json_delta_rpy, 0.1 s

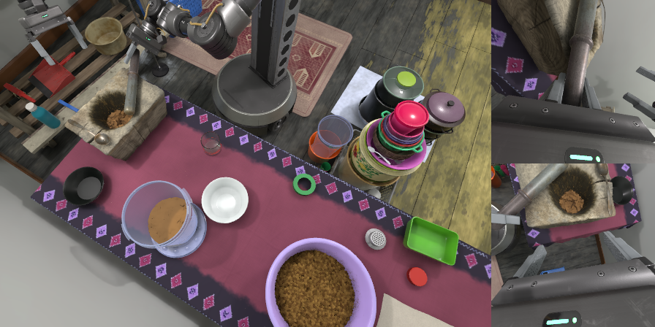R 758 -105 957, 10 51 -85, 93 27 27, 110. L 606 -40 849, 88 12 -47, 48 -38 79, 29. Base. Camera 752 748 1614, -23 -26 -94, -74 67 0

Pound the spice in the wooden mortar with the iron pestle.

{"left": {"position": {"x": 0.8, "y": -0.5, "z": 1.0}, "rotation": {"roll": -0.5, "pitch": 0.4, "yaw": 0.9}, "grip": 0.18}}
